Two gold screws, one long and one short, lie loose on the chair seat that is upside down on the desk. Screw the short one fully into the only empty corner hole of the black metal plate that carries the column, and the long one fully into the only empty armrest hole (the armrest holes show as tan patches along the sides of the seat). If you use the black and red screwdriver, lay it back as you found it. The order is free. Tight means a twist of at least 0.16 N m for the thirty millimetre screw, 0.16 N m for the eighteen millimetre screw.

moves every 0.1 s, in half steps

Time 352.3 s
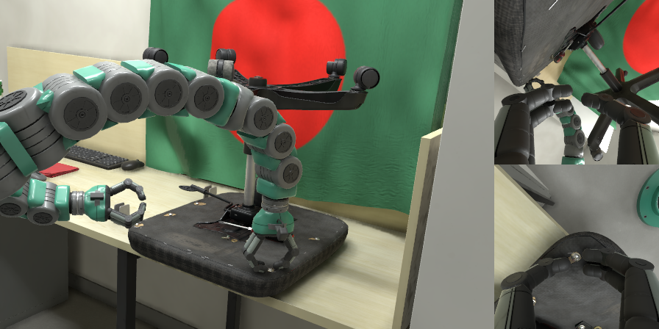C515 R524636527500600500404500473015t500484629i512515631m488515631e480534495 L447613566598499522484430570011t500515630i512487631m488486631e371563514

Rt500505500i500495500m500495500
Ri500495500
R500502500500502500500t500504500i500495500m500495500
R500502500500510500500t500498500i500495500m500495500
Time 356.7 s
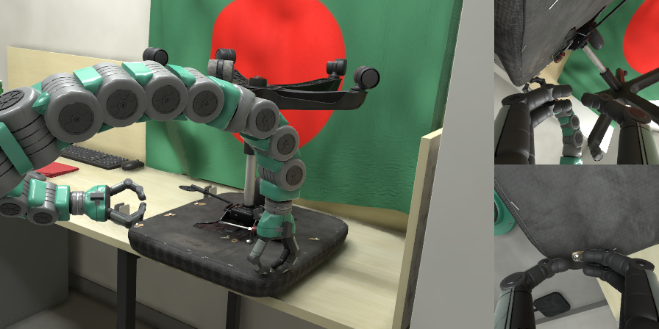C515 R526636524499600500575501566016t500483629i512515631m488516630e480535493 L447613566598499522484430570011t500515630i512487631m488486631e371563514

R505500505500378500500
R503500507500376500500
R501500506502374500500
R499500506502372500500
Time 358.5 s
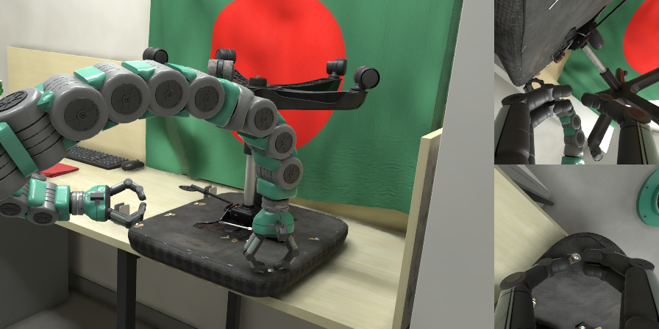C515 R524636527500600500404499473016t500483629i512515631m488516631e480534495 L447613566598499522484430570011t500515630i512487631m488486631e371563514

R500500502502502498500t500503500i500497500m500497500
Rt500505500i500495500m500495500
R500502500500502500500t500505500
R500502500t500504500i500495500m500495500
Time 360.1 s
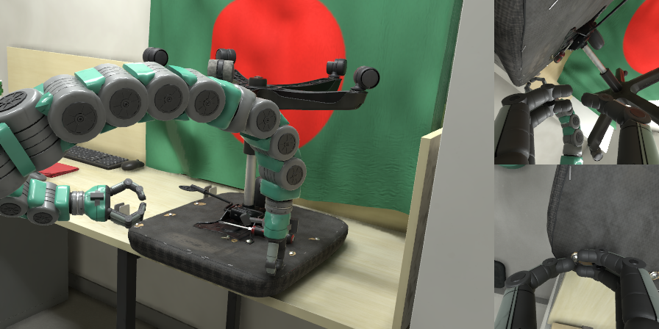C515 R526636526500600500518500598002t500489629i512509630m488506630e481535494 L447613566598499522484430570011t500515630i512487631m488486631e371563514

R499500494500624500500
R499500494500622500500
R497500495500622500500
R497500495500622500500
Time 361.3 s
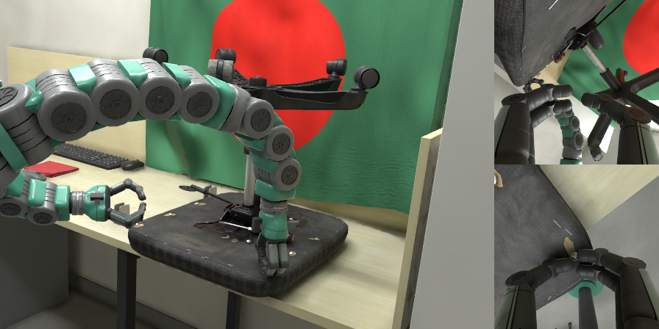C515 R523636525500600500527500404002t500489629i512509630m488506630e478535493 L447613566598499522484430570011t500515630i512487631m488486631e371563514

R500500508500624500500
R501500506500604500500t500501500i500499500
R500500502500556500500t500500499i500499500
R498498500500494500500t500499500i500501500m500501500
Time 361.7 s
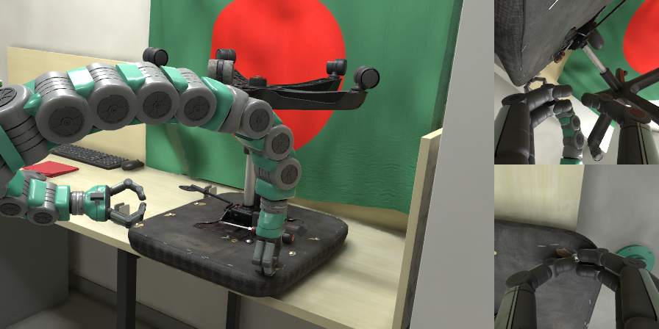C515 R524636526500600500462501408002t500489629i512509630m488506630e477536494 L447613566598499522484430570011t500515630i512487631m488486631e371563514

R499498496500432500500t500498500i500502500m500502500
R499498494500392500500t500497500i500503500m500503500
R501498494500378500500t500497500i500503500m500504500
R503498494500378500500t500495500i500506500m500507501
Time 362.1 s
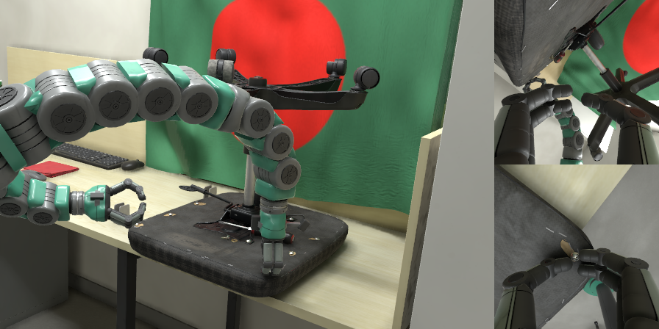C515 R523635525500600500522500402008t500486629i512511631m488509630e478535493 L447613566598499522484430570011t500515630i512487631m488486631e371563514

R505498495500380500500t500497500i500504500
R505500497500380500500t500499500
R505500497500378500500m500502500
R507500497500378500500
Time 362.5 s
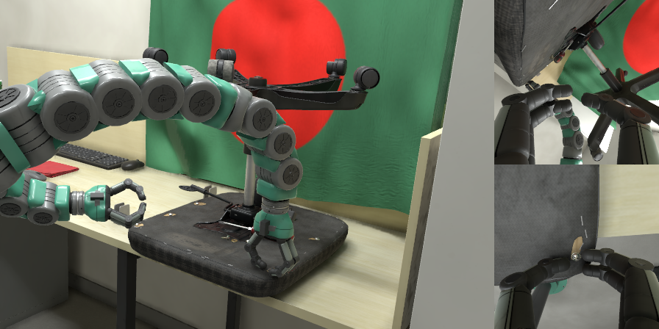C515 R524635524500600500588500453015t500483629i512515631m488515631e479534493 L447613566598499522484430570011t500515630i512487631m488486631e371563514

R506498499500378498500
R506500501502378500500
R506500503500380500500
R506500501500380500500
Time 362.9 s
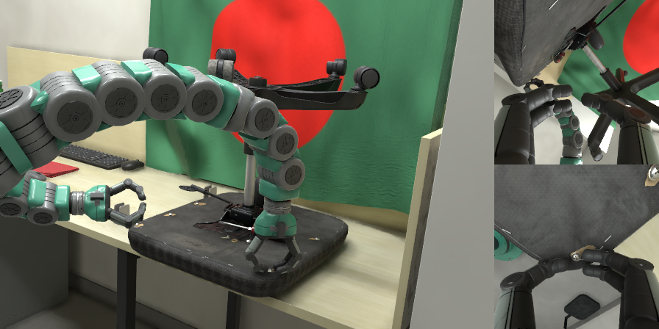C515 R526635524500600500593500536015t500483629i512515631m488515630e480534493 L447613566598499522484430570011t500515630i512487631m488486631e371563514

R505498505500380500500
R505500505500378500500
R503500507500376500500
R501500506500376500500
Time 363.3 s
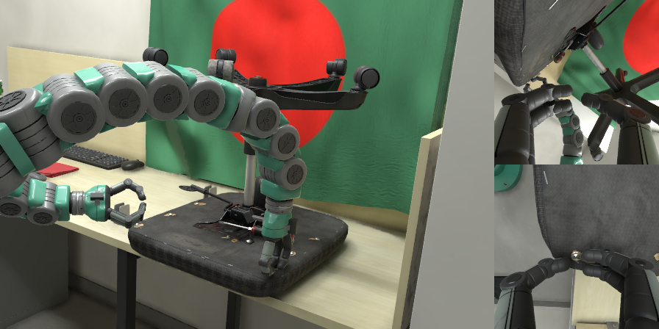C515 R526635525500600500544500590015t500483629i512515631m488515630e481535494 L447613566598499522484430570011t500515630i512487631m488486631e371563514

R498500508500374500500
R499500506500372500500
R497500504500372500500
R495500505502374500500
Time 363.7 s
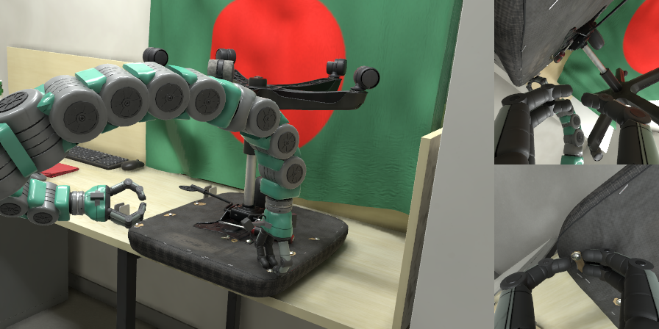C515 R526635526500600500448500585015t500483629i512515631m488515630e481535495 L447613566598499522484430570011t500515630i512487631m488486631e371563514

R495500505502372500500
R495500503500372500500
R494500501500372498500
R494500499500378498500
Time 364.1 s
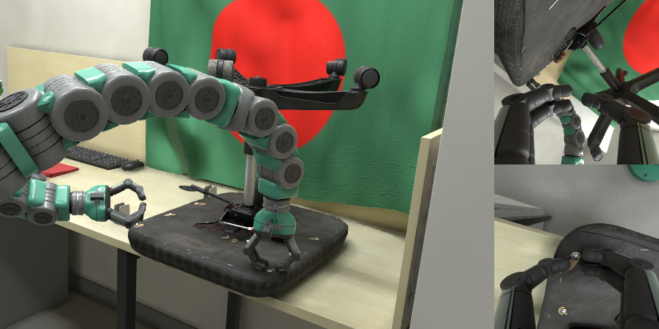C515 R525635527500600500401500512015t500483629i512515631m488515630e480534495 L447613566598499522484430570011t500515630i512487631m488486631e371563514

R496498499500414500500
R496500499500460502500
hold
hold
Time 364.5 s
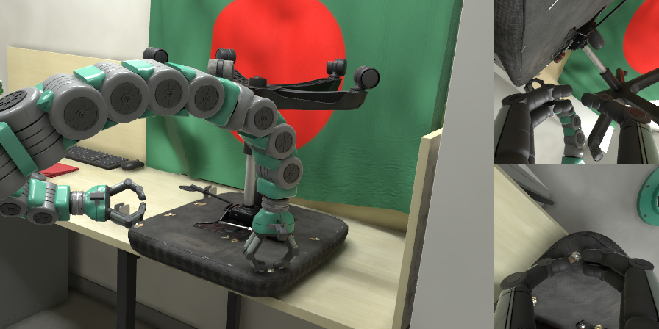C515 R524635527500600500404500473015t500483629i512515631m488515630e480534495 L447613566598499522484430570011t500515630i512487631m488486631e371563514

R500502500
R500506500498500498500t500503500i500497500m500497500
R500504500498502498500t500506500i500495500m500495500
R500502500
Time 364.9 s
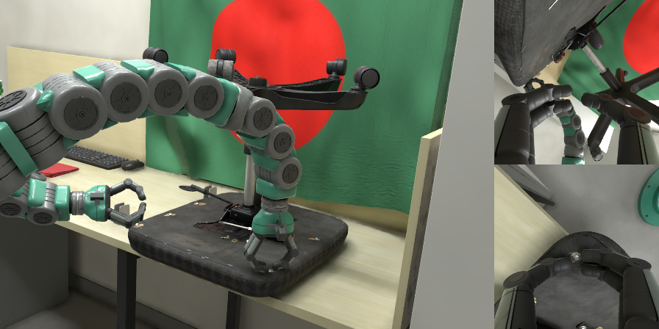C515 R524636527501600500403501474008t500487629i512512631m488512630e480534495 L447613566598499522484430570011t500515630i512487631m488486631e371563514

R500502498t500504500i500495500m500495500
R500502498500510500500t500503500i500495500m500495500
R502502498500552500500t500499500i500495500m500495500
R504502501500596500500i500501500m500495500
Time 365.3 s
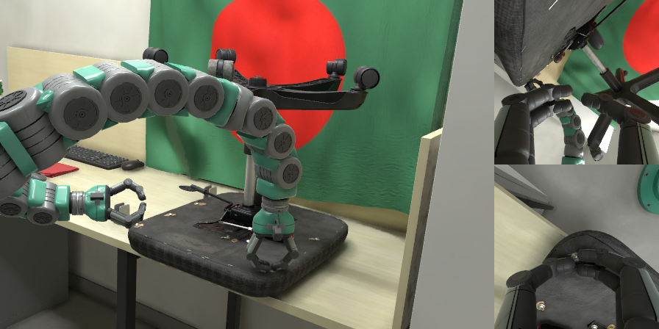C515 R525636527501600500400501497002t500488630i512509631m488506630e480534495 L447613566598499522484430570011t500515630i512487631m488486631e371563514

R506504499500622500500t500501499i500499499m500500499
R508502500502628500500t500503498i500498499m500500499
R506502499502628500500
R506502499500628498500t500503499i500497499
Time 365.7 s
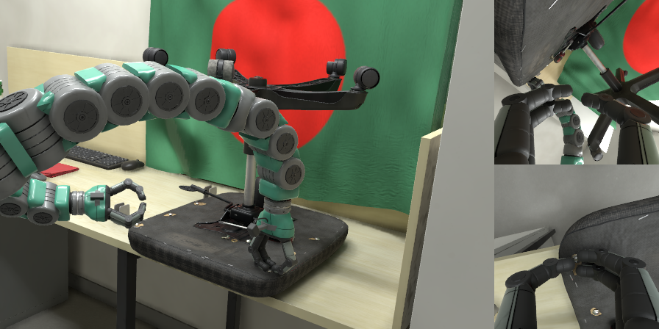C515 R526636526500600500434500575001t500489629i512508630m488506630e481535495 L447613566598499522484430570011t500515630i512487631m488486631e371563514

R507500497500630498500
R507500497500630498500
R507500497502630500500
R507500497502628498500
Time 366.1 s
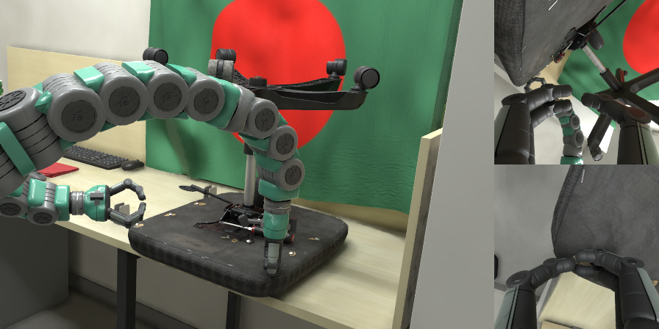C515 R526636525500600500518500598000t500490629i512507630m488506630e480535494 L447613566598499522484430570011t500515630i512487631m488486631e371563514

R507500495500626498500
R505500495500626500500 L500500500
R505500495500624500500
R503502494500624500500
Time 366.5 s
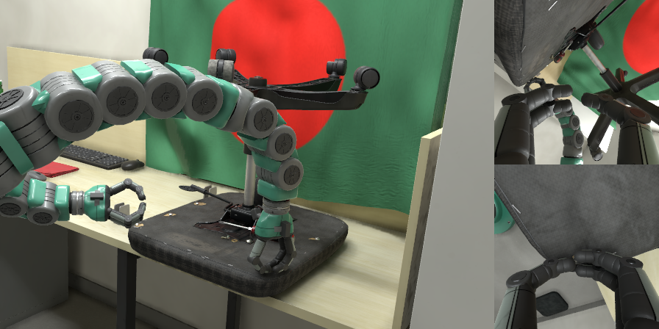C515 R525636525500600500580500559000t500490629i512505629m488506630e480534494 L447613566598499522484430570011t500515630i512487631m488486631e371563514

R503502493500624500500 L500500500
R501502494500624500500
R499502494500624500500
R499500494500622500500
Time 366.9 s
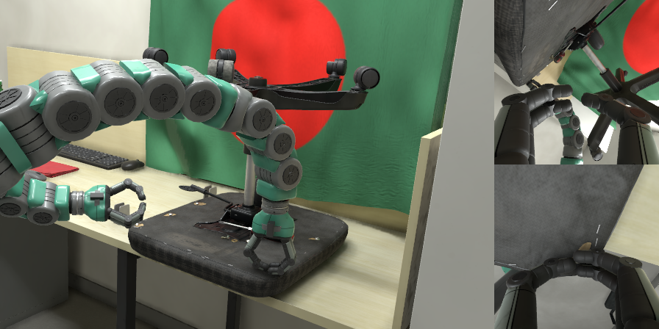C515 R524636525500600500595500468000t500490629i512504628m488506630e479534494 L447613566598499522484430570011t500515630i512487631m488486631e371563514

R497502493502624500500
R497502493500624500500t500503499i500501502m500499500
R496502499500622498500i500502503
R497502504500624498500 L500500500
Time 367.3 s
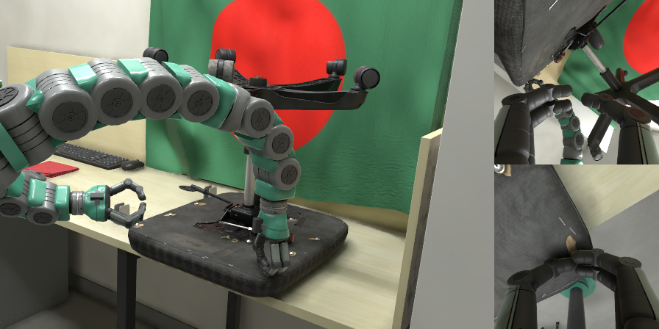C515 R524636525500600500547499412000t500490629i512503627m488505630e478534493 L447613566598499522484430570011t500515630i512487631m488486631e371563514

R501502506502624500500
R503502507502626500500
R505502505500604500500
R506502501500558500500t500498499i500506503m500504500
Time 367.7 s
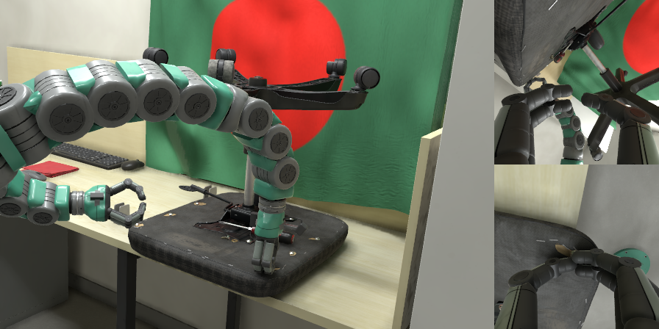C515 R523636526500600500463500407000t500492629i512503627m488505629e477535494 L447613566598499522484430570011t500515630i512487631m488486631e371563514

R507500497500496500500t500494500i500511504m500509501
R505498495500434500500t500492500i500513504m500510501
R505498493500394500500t500492501i500512504 L500500502
R503500494500380500500t500495500
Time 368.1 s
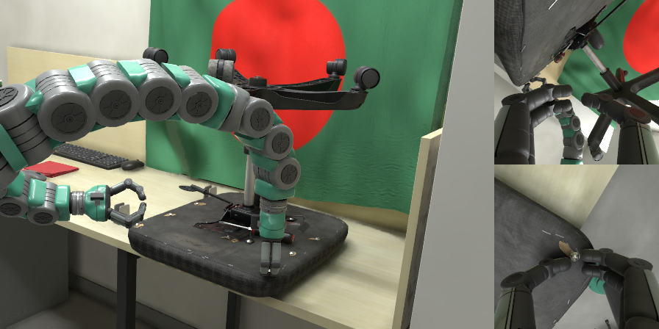C515 R523635525500600500511500401015t500483630i512515630m488515630e478535494 L447613566598499522484430570011t500515630i512487631m488486631e371563514

R503500494500378500500t500498500i500502501 L500500500
R503500496500378500500t500501500
R505500495500378500500t500501500 L500500500
R505500497500378500500
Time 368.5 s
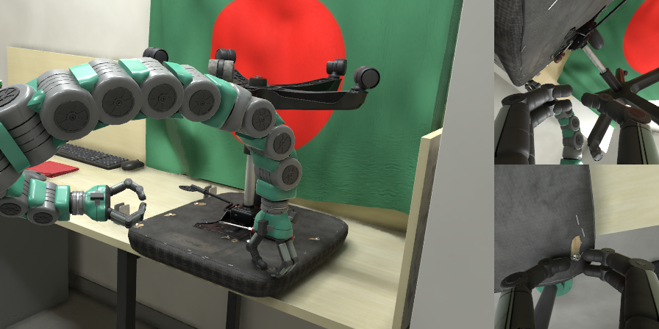C515 R524635524500600500576500435016t500483629i512516631m488515631e479534493 L447613566598499522484430570011t500515630i512487631m488486631e371563514

R507500497500380500500
R506500499500380500500
R506500501500378500500
R506500501498378500500
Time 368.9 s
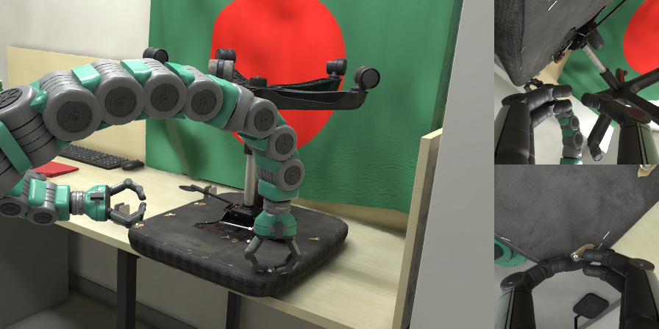C515 R526635524500600500597499525016t500483629i512516631m488515631e480534493 L447613566598499522484430570011t500515630i512487631m488486631e371563514

R506500503498380500500
R503500505500378500500
R503500505500378500500
R503500505500380500500
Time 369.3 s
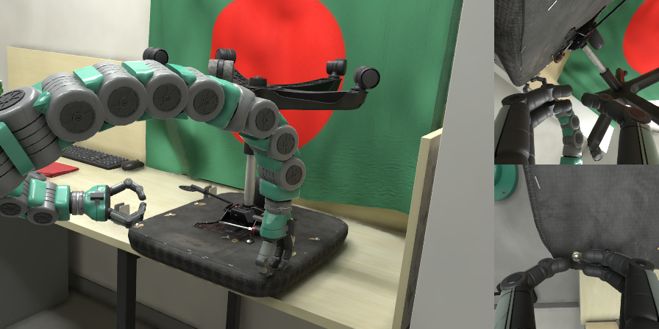C515 R526636525501600500544500590016t500483629i512516631m488515631e480534493 L447613566598499522484430570011t500515630i512487631m488486631e371563514

R503500507500380500500
R501500506498378500500i500499500
R499500506498374500500
R497500506500372500500
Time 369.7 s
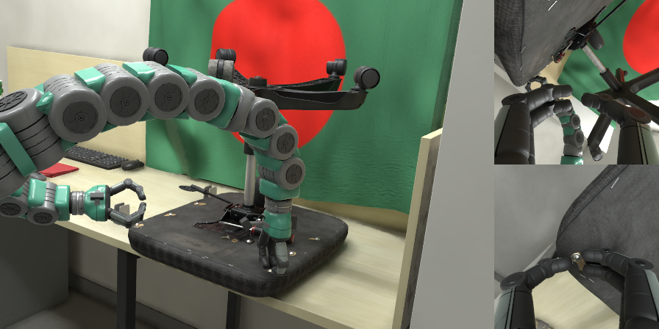C515 R526636526501600500470501595015t500483629i512515631m488515631e481535495 L447613566598499522484430570011t500515630i512487631m488486631e371563514

R497500506500372500500
R495500505500374500500
R493500503498372500500
R494500501498374500500i500501500
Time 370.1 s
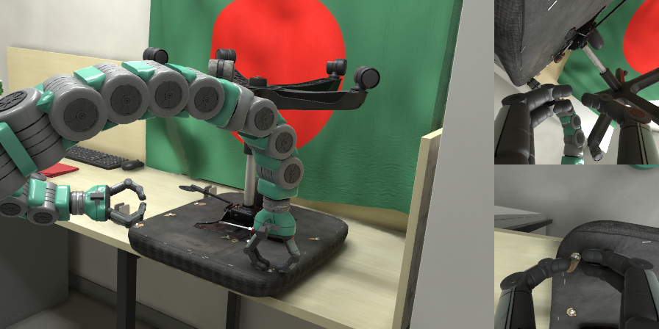C515 R525635527501600500403501525015t500483629i512515631m488515631e480534495 L447613566598499522484430570011t500515630i512487631m488486631e371563514

R494500499500374500500
R494500499500408502500
R496500499500456500500
hold
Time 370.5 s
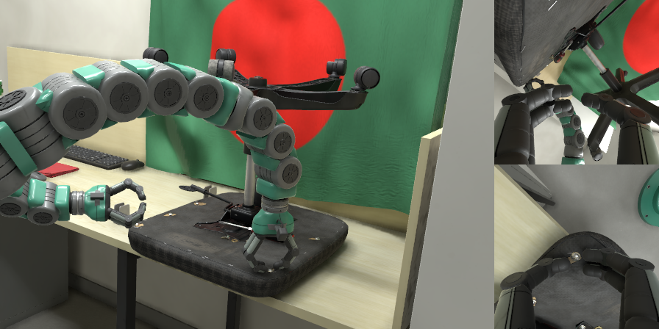C515 R524635527501600500404501473016t500483630i512516631m488515631e480534495 L447613566598499522484430570011t500515630i512487631m488486631e371563514

R500500498500500500500
hold
R500486502504516501500
R501466504512538500500
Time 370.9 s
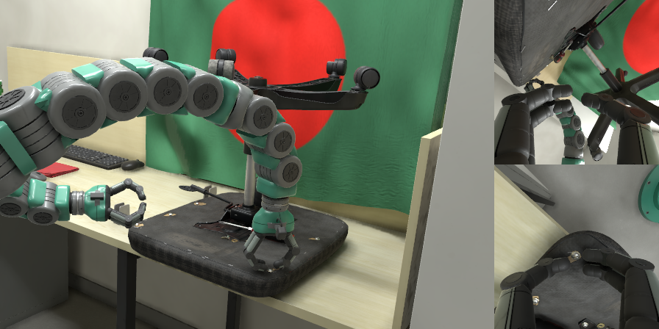C515 R525633527501600502402501480016t500483630i512516631m488515631e480533494 L447613566598499522484430570011t500515630i512487631m488486631e371563514

R501462506518550501500
R499474506521554506500
R498484508521554506500
R498484508521554506500
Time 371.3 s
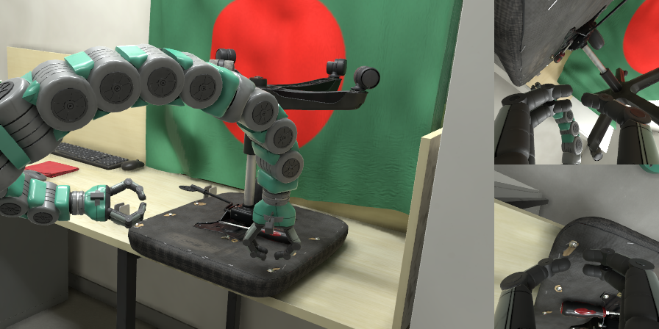C515 R524629529501599514401499514016t500483630i512516631m488515631e479527487 L447613566598499522484430570011t500515630i512487631m488486631e371563514

R492486509519554506500
R488492510519554508500
R488496512521554508500
R489496512521554506500
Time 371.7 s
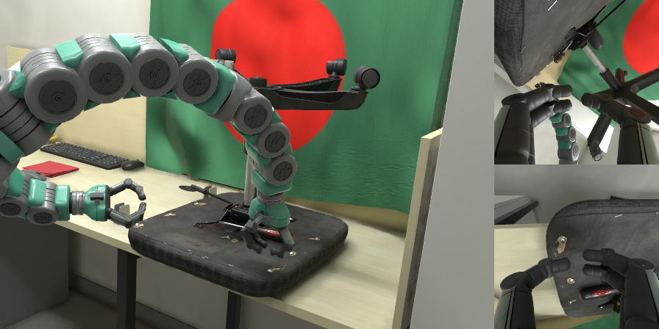C515 R522627531505596529416488553016t500483630i512516631m488515631e478524480 L447613566598499522484430570011t500515630i512487631m488486631e371563514

R485496515519554508500
R486494520519554508500
R480498521520554510500
R477498522520554510500
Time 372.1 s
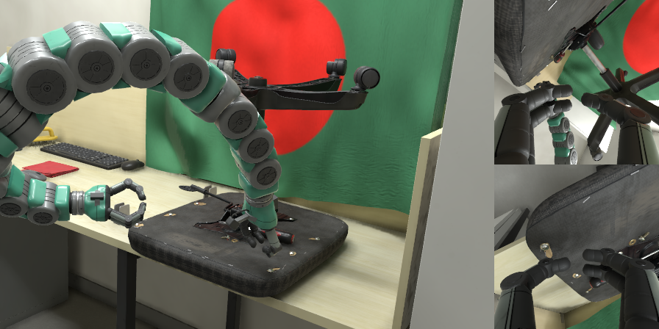C515 R519626536512591538443475578016t500483630i512516631m488515631e474522477 L447613566598499522484430570011t500515630i512487631m488486631e371563514

R477496526520554510500
R474498528520552510500
R474498530519552510500
R472502531517554509500
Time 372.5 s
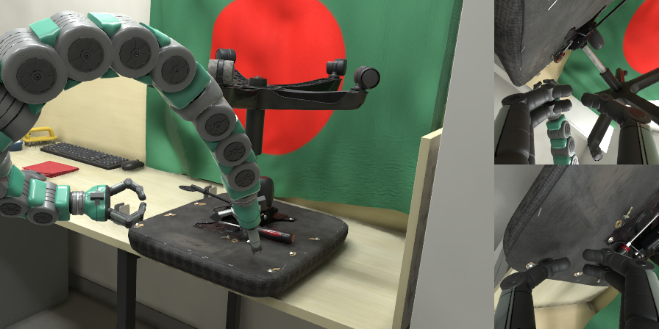C515 R514625542522587544478461589016t500483630i512516631m488515631e468520478 L447613566598499522484430570011t500515630i512487631m488486631e371563514

R471500533515556509500
R469502535511556508500
R470502537509556506500
R470502541509556506500
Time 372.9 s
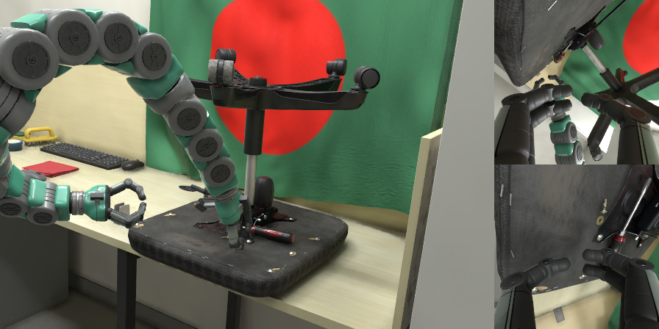C515 R509626548532586540512454588016t500483630i512516631m488515631e455519491 L447613566598499522484430570011t500515630i512487631m488486631e371563514

R472500539507554505500
R474500538505550507500
R477502536502546509500e422530566
R477506532496540509500e445536551
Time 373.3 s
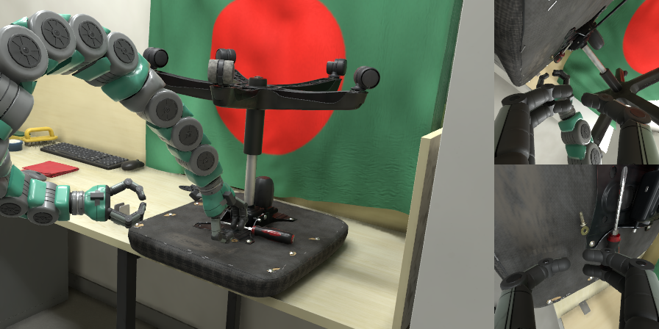C515 R503626556542587528547453575016t500483629i512516631m488515631e437523508 L447613566598499522484430570011t500515630i512487631m488486631e371563514

R482506531490534510500e466538538
R483508527488532512500e493536527
R482510529487534516500e524532523
R486512530486536520500e553530522
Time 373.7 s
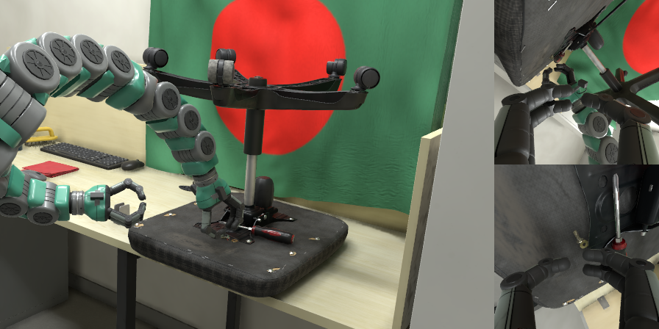C515 R499628562538592510567465565016t500483629i512516631m488515631e434530515 L447613566598499522484430570011t500515630i512487631m488486631e371563514

R493510527486532522500e575528525
R502512521485526528500e591530524
R503514515486520532500e595538524
R507514507489514526500e574536518
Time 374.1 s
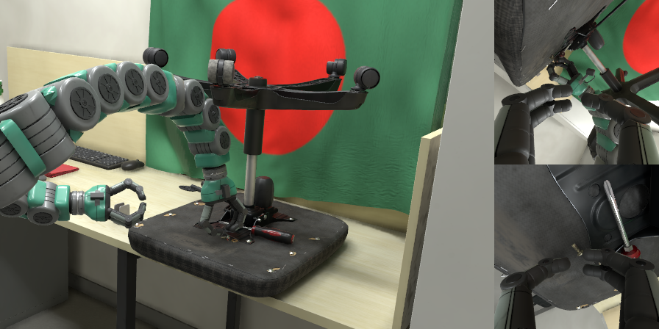C515 R498630565523597496581483556016t500483629i512516631m488515631e450537520 L447613566598499522484430570011t500515630i512487631m488486631e371563514

R506508503
hold
hold
L500500500
R498506502500504500500
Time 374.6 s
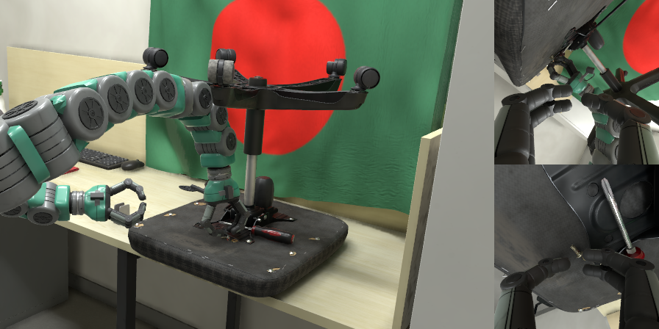C515 R498631566517598493584489554016t500483629i512516631m488515631e455539521 L447613566598499522484430570011t500515630i512487631m488486631e371563514

R497514504500506498500
R499516504
R502514500
R502510500500500500500
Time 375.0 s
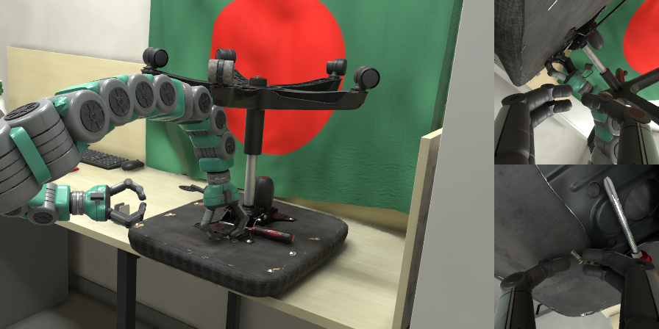C515 R498634566518598492585488552016t500483629i512516631m488515631e454541522 L447613566598499522484430570011t500515630i512487631m488486631e371563514

R502508500
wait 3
R500502500
R500504500
R500508498
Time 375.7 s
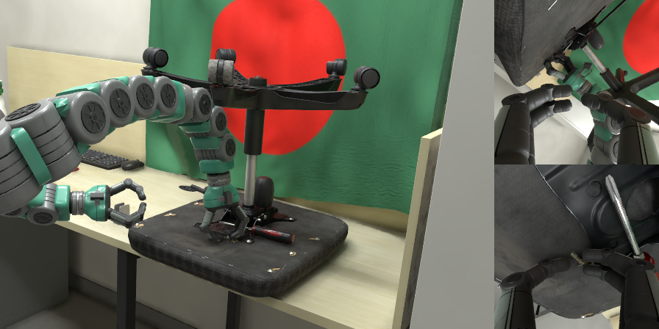C515 R498635566518598492585489552015t500484629i512516631m488515631e455542522 L447613566598499522484430570011t500515630i512487631m488486631e371563514

R502508498
R502508500
Rt500499502
hold
Rt500499503
Ri500500501
hold
Rt500499503
Rt500503502i500495500m500495500
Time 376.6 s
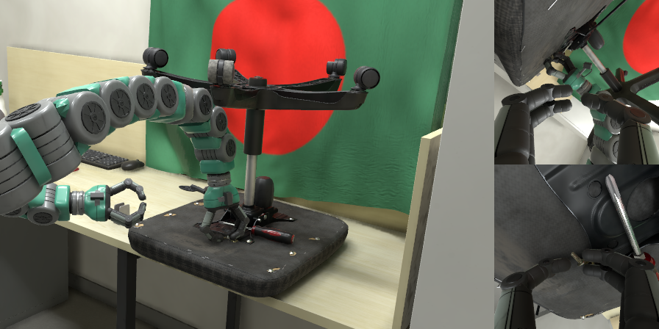C515 R498635566518598493585489552015t500484629i512515631m488515631e455542522 L447613566598499522484430570011t500515630i512487631m488486631e371563514

Rt500504501
R502506500i500495500m500495500
Rt500503501i500495500m500495500
R500506498m500495500
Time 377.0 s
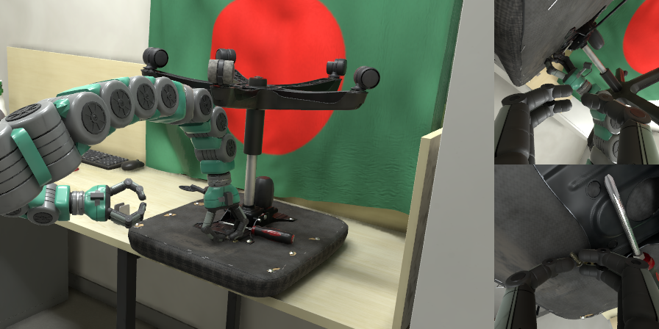C515 R499635566518598493585489552005t500488629i512510630m488510631e455542522 L447613566598499522484430570011t500515630i512487631m488486631e371563514

R500508498t500503501i500496501m500495500
Rt500503501i500496501m500496500
Rt500503501i500496501
Rt500499500i500500501m500499499
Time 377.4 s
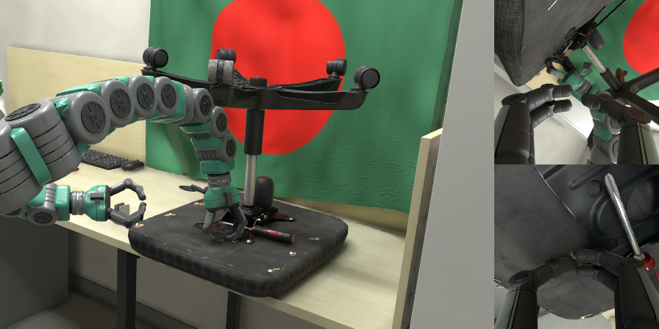C515 R499635566518598493585488552000t500492629i512507630m488505631e455542522 L447613566598499522484430570011t500515630i512487631m488486631e371563514

Rt500501498i500499499m500498498
Rt500503497i500497498m500496497
hold
R500506500t500504499m500497499
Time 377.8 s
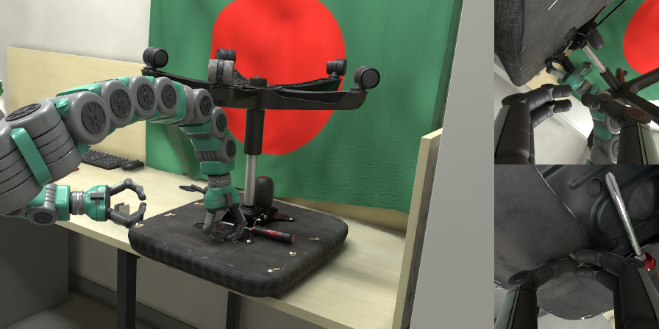C515 R499636566518598493585488552000t500492627i512506628m488503629e455542522 L447613566598499522484430570011t500515630i512487631m488486631e371563514

R500508500i500496500m500499500
hold
Rt500501500i500498501m500502501
Rt500500501i500499502m500502502
